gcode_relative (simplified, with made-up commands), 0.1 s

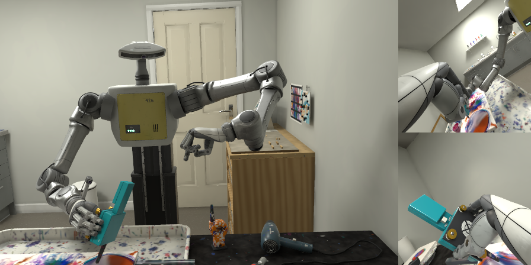R 732 -12 1011, 31 90 -30, 92 -21 32, 86, tips 10 1 134, 26 104 137, 7 102 136, -10 103 132. L 564 221 1150, 0 -57 -82, 0 82 -57, 0, tips 23 -48 86, 19 -52 135, 7 -47 80, -11 -43 71. Base. Camera 1649 283 1437, -98 -2 -18, -1 100 -4

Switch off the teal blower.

T1 G91 G1 X0.0 Y0.0 Z0.0 A0.8 B-0.8 C-0.3 S71.3
